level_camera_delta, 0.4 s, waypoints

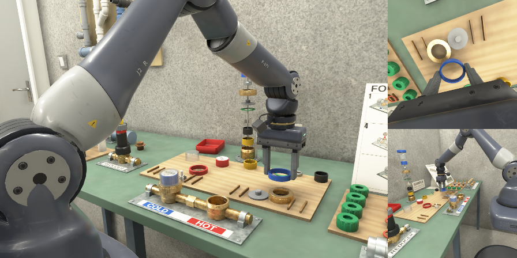R 212 282 675, 0 100 0, -81 0 59, 59. Base. Camera 340, -1 23 97, 100 4 0

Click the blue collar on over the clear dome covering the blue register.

R353464486499500501492 B500500500
